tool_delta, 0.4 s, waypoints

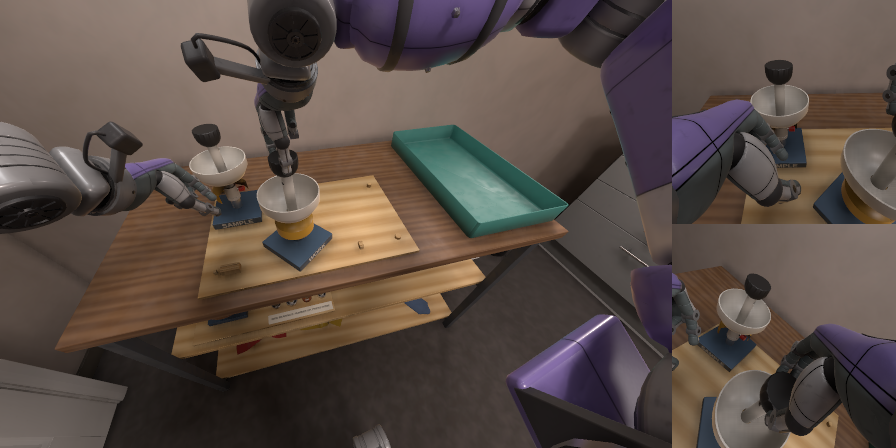R -93 203 342, 0 100 -1, -40 1 92, 42, tips 15 18 124, 23 75 125, 5 76 125, -10 40 62. L -222 265 299, 46 85 26, 49 0 -87, 16, tips 15 -25 124, 15 -69 126, 7 -44 74, -10 -40 66. Base. Head -24 47. Camera 447, 0 73 68, 100 0 0

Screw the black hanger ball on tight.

R500501500500500604487t501508499i500495500m501494499r500501496 L500500500500500500501t500500500i500500500m500500499r500500500 B500500500 E500500
